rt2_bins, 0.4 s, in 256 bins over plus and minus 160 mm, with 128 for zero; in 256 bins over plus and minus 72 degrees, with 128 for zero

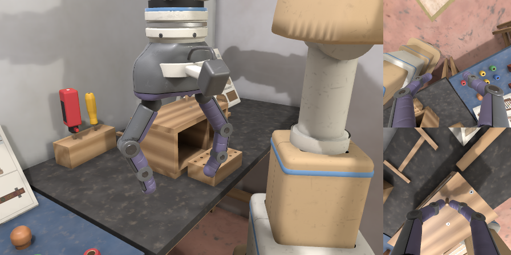R 341 -340 178, 0 0 -100, -98 -21 0, 7, tips 0 -12 146, 0 12 146. L 282 352 259, -1 1 -100, 85 52 -1, 62, tips 0 39 146, 0 -39 146. Base. Camera 246 652 430, 7 -93 -36, -100 -8 0

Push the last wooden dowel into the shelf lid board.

0 128 128 133 128 128 128 213 128 124 128 128 131 128 128 128 128 128 128 128 130 128 128 128 128 128 128 128 128 128
